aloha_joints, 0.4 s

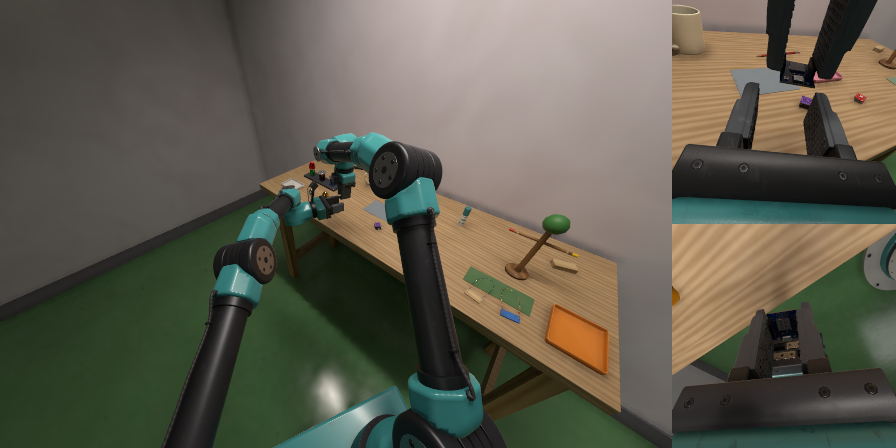R joints -1 45 66 -22 71 -81, 749 -344 170, 0 -1 -100, -100 2 0, 25. L joints -24 83 31 80 62 73, 754 -322 122, 0 -100 2, -100 0 0, 44. Camera 49 -31 660, 71 -28 -65, -37 -93 0
[-0.414, 1.443, 0.538, 1.397, 1.075, 1.280, 0.47, -0.012, 0.783, 1.155, -0.383, 1.234, -1.408, 0.27]

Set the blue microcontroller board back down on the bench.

[-0.414, 1.444, 0.537, 1.397, 1.075, 1.280, 0.47, 0.062, 0.730, 1.298, -0.398, 1.126, -1.104, 0.00]
